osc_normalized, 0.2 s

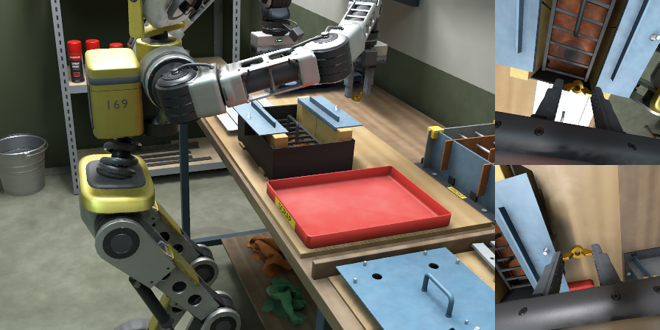R 518 -70 166, -1 0 -100, 100 3 -1, 40. L 327 23 180, 0 -1 -100, -100 -7 0, 40. Base. Camera -150 -1295 601, 27 86 -43, 96 -29 2

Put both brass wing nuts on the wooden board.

[0.123, 0.002, -0.083, 0.001, -0.007, -0.020, 0.44, 0.206, 0.213, -0.002, 0.008, 0.001, -0.038, 0.98, 0.000, 0.000, 0.000]
